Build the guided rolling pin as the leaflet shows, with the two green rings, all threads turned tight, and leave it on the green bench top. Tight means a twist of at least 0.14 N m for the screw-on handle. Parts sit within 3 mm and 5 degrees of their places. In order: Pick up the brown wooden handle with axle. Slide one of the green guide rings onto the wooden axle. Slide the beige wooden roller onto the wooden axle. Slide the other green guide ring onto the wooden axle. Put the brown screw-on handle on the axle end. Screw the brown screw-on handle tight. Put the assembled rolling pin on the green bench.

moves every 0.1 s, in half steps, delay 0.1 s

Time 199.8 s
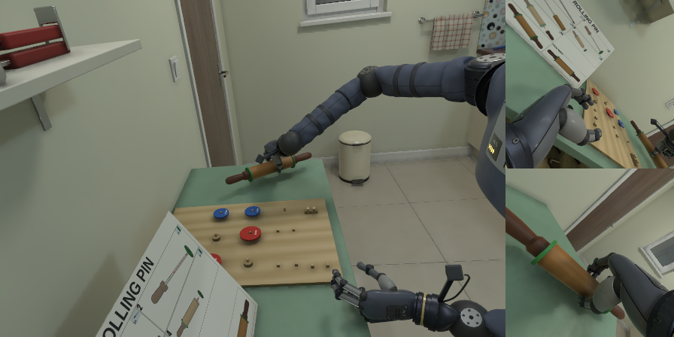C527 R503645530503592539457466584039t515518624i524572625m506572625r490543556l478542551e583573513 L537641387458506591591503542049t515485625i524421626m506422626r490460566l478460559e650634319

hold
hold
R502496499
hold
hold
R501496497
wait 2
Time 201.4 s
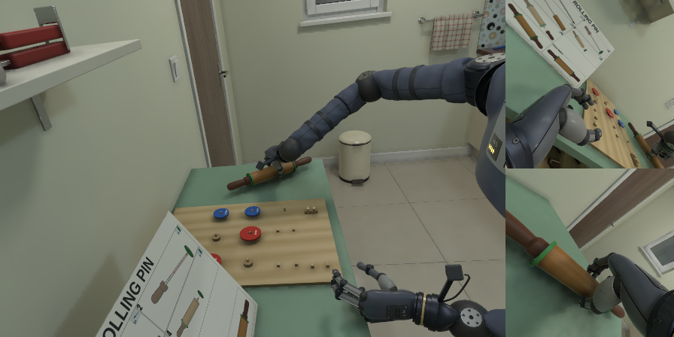C527 R504650531504592539457466584039t515518624i524572625m506572625r490543556l478542551e581576512 L537641387458506591591503542049t515485625i524421626m506422626r490460566l478460559e650634319

R502508499t500506499i500498499m500497499
R501504497t500499500i500501500m500501500
Rt500498500i500502500m500502500
Rt500497500i500503500m500503500
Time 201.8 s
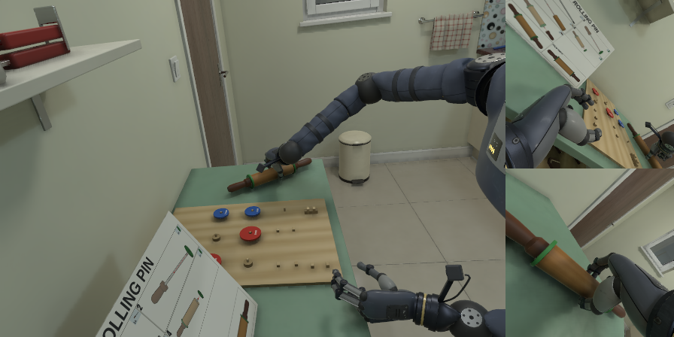C527 R504652531504592540458466584043t515515624i524573625m506574625r490543556l478542551e581578511 L537641387458506591591503542049t515485625i524421626m506422626r490460566l478460559e650634319

Rt500497500i500504500m500504500
Rt500490500i500513500m500512500r500499504l500498504
Rm500511500r500499503l500499503
Rr500498506l501498506
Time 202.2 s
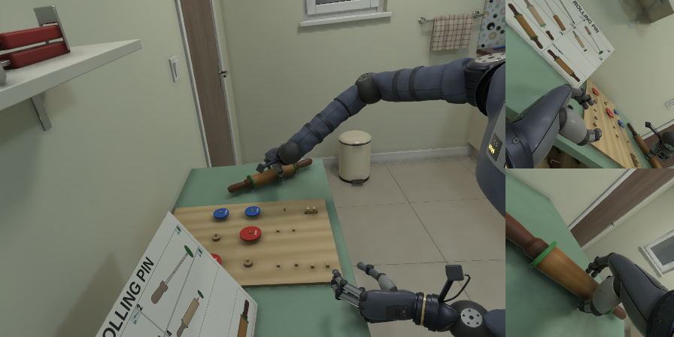C527 R504652531504592539457466584053t515511624i524579625m506579625r490542556l478541552e581578511 L537641387458506591591503542049t515485625i524421626m506422626r490460566l478460559e650634319

Rt500499500r500499504l500500503
Rl500500503
Rr500500502l500500502
R500498500r500500502
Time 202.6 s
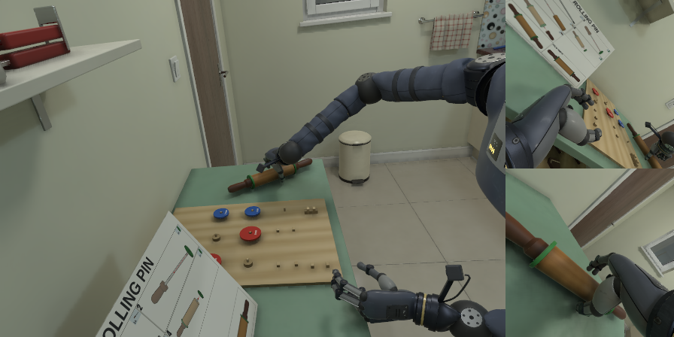C527 R504652531504592539457466584066t514505624i524587625m506587625r490541562l478540557e581578511 L537641387458506591591503542049t515485625i524421626m506422626r490460566l478460559e650634319

R501494497r500500502
R500490496t501501500r500500502l501500501
R500482494
R500472489
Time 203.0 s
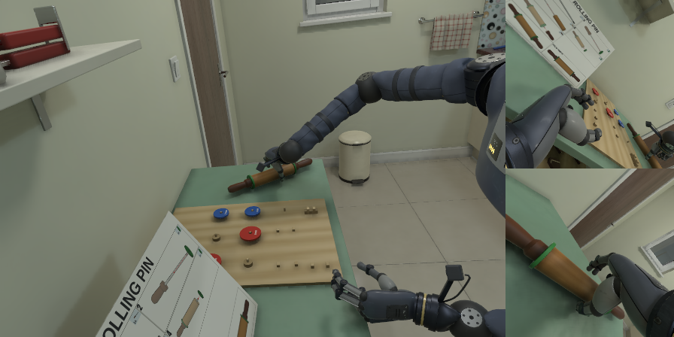C527 R504651530504592539457466584066t515506624i524587625m506587625r490541565l478540559e581577511 L537641387458506591591503542049t515485625i524421626m506422626r490460566l478460559e650634319

R499462485r500500501l500499501
R498450484
R498436479e503468507
R498432477e502466506
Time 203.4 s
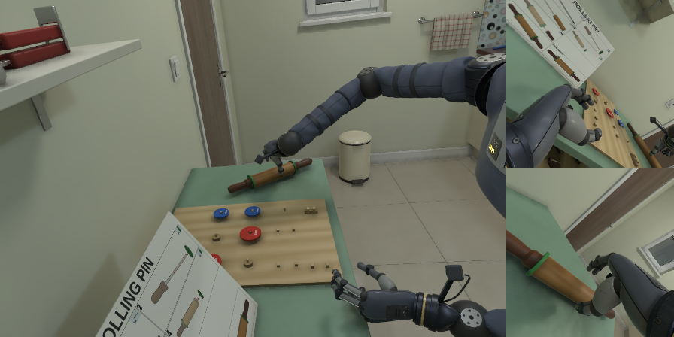C527 R503641527504592539457466584065t515506624i524587625m506587625r490540566l478539560e582574513 L537641387458506591591503542049t515485625i524421626m506422626r490460566l478460559e650634319

R498436477e501470504 Le500500500
R500446483
R500462489
R497478493
